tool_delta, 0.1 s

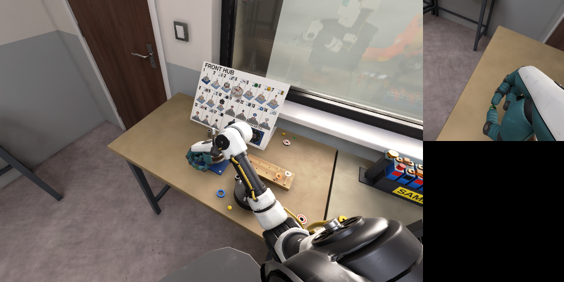R -55 574 401, -23 94 -26, -83 -5 55, 1, tips 18 34 106, 18 57 108, 6 44 67, -10 41 60, -21 40 54. Base. Head -27 46. Camera 653, 0 73 69, 100 0 0

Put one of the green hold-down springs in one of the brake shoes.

R479539463509502475499t501502498i501497499m500500500r500500500l501500501
